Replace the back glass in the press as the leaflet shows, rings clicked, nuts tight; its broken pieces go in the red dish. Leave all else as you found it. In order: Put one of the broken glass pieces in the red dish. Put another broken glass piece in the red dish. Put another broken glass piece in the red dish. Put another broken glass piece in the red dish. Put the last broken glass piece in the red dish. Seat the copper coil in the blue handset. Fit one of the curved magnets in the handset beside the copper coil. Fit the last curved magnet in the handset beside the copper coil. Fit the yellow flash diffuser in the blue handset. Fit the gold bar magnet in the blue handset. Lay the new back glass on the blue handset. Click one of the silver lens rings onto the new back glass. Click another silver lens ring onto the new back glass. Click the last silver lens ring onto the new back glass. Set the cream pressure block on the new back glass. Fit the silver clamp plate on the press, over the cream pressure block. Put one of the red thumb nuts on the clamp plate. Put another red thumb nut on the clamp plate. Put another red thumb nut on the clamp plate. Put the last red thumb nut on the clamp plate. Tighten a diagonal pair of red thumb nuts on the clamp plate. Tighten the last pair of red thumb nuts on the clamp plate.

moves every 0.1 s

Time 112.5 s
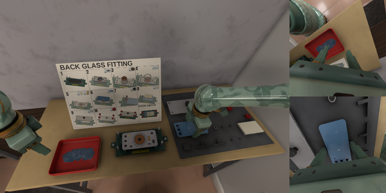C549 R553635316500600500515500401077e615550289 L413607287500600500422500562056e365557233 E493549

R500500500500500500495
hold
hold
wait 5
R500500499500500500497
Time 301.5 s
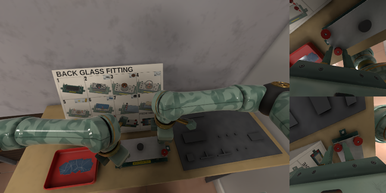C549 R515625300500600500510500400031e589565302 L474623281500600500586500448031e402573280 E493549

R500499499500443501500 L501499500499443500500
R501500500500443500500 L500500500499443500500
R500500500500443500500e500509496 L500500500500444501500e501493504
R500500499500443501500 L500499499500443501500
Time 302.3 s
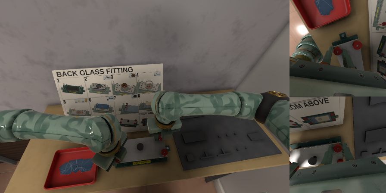C549 R515625300500600499598500519031e588571299 L474623282500600500544500590031e402567283 E493549

R500499500500443501500e500510495 L500499499499443501500
R500499499500444501500 L500499500499444501500
R500500499500443501500 L500500500500444501500e500495503
R500500500500447500469 L500500499500447500469
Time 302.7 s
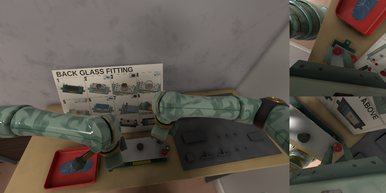C549 R515625300500600500539500592031e588575297 L474623282500600500450500587031e402563284 E493549

R500500499500467500500 L500499499500467500500
L500499500500489500500
R500499500500499500500
R500499500500504500500 L500499500500504500500
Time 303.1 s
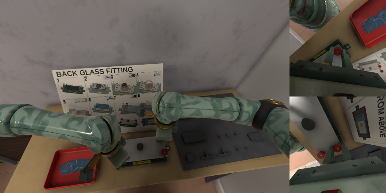C549 R515625300500600500510500599024e588576297 L474623281500600500427500568024e402562285 E493549

R500499500500522500500 L500499500500523500500
R500499500500542500500 L500499500500542500500
R500499500500550500500e500495503 L500499500500550499500e499508496
R500499500500551499500 L500499500500551499500
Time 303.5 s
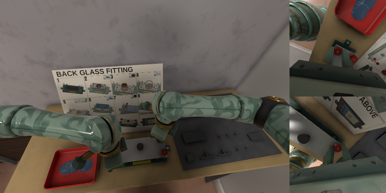C549 R515625300500600500551501586024e589574298 L474623281500600500463500593024e402564284 E493549

R500499500500552499500 L500499500500552499500
R500499500501552499500 L500499500500552499500e500507496
R500499500501552499500 L500499500501552499500
R500499500500553499500e500495502 L500499500501553499500
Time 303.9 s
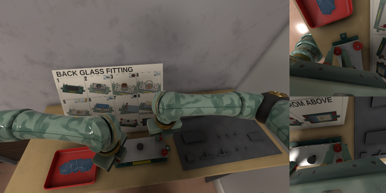C549 R515625300500600500599500513024e589570299 L474623281500600500550500587024e402567282 E493549

R500500500500552499500 L500500500501552500500
R500500499500552499500 L500500500501551500500e501508497
R500500499500552500500 L500500500500551499500
R500500499500552500500 L500500500500552499500
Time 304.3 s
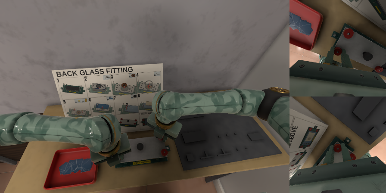C549 R515625300500600500578500438024e589568300 L474623282500600500597500525023e402570281 E493549

R500500500500552499500 L500500499501553499500e501508496
R500500500500553499500e498496503 L500500499501553499500
R499499500500552499500 L500500499500552499500
R500499500500548499500 L500500499500549500500
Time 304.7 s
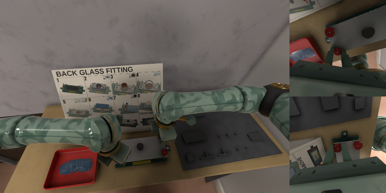C549 R515625300500600500510500401024e588565302 L474623281500600500585500448024e402573280 E493549

R500499500500531500500 L500500500501530500500e500506496
R500500500500511500500 L500500500500511499500
hold
hold
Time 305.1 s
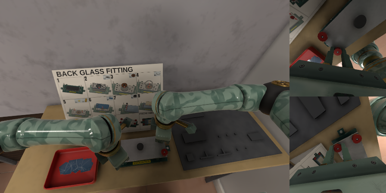C549 R515625300500600500483500401024e588564302 L474623282500600500568500427024e402575279 E493549

R500500500500500500516 L499500500500500500516
hold
L500500499
hold
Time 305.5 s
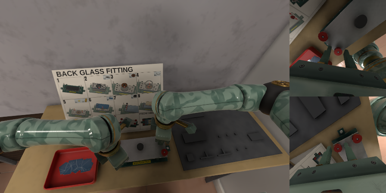C549 R515625300500600500483500401040e589564302 L474624281500600500568500427040e402575278 E493549

R500497500500500500507 L501497499500500500507
R500486500 L500486500
R500474499500500500503 L499474500500500500503
R503470500 L496469500
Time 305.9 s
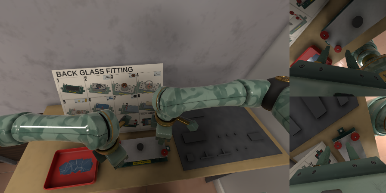C549 R515621300500600500483500401050e589560304 L474619281500600500568500427050e402570281 E493549

R509472501500500500508 L490471501500500500508
R521476504e522484494 L476477504
R533482507e534490485 L463483506
R540487509 L457488506
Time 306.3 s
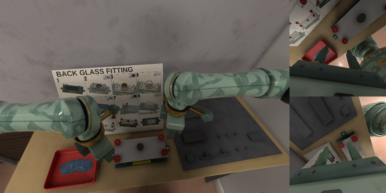C549 R525608302500600500483500401058e598553301 L464607283501600500568500427058e392560278 E493549

R540491508 L459492506
R525495505 L474496504
R508499502500500500503 L491499501500500501503
hold
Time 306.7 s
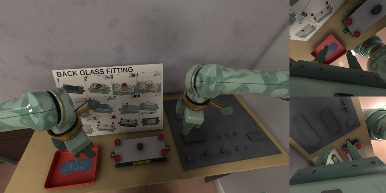C549 R536606305500600500483500401060e608550294 L452605285501600500568500427061e382558269 E493549

hold
hold
hold
hold
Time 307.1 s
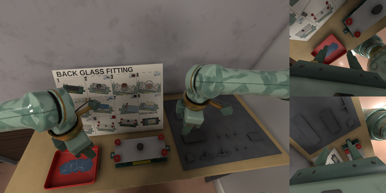C549 R536606305500600500483500401061e608550294 L452605285500600500568500427061e382558270 E493549

hold
R500500499
L500500500
hold
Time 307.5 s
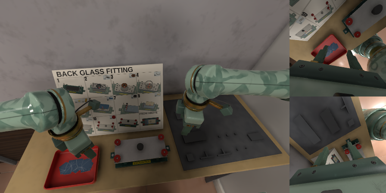C549 R536606305500600500483500401061e608551294 L452605285500600500568500427061e382558270 E493549

hold
hold
hold
hold
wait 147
done
